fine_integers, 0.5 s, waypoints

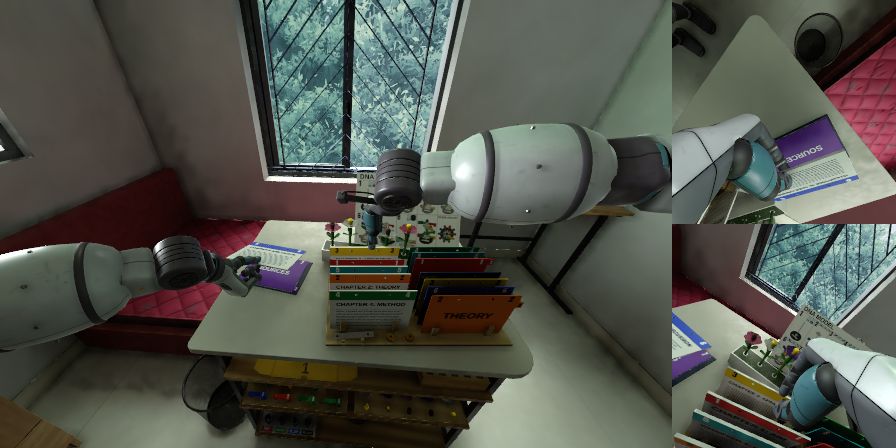R 740 -99 212, 3 0 -100, 100 -9 3, 1, tips 21 43 153, 24 73 155, 9 54 93. L 759 241 109, 93 -30 -22, 28 17 95, 0, tips 21 -50 152, 25 -68 154, 9 -56 79. Base. Head 0 32. Camera 243 0 573, 85 0 -53, 0 -100 0
73994,-9892,21217,22986,21095,404,74,2137,4274,15342,2403,7343,15477,886,5433,9304,75869,24131,10894,13522,12594,7155,0,2096,-4998,15243,2472,-6784,15389,890,-5562,7940,0,0,0,-15,5590

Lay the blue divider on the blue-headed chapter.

67803,-22188,20662,23866,19540,610,0,2150,4363,15342,2358,7260,15511,888,5433,9316,77185,23844,8812,13493,12593,7176,23,2454,-7000,14443,2778,-4948,14604,889,-5561,7930,5,8,2,-25,5617
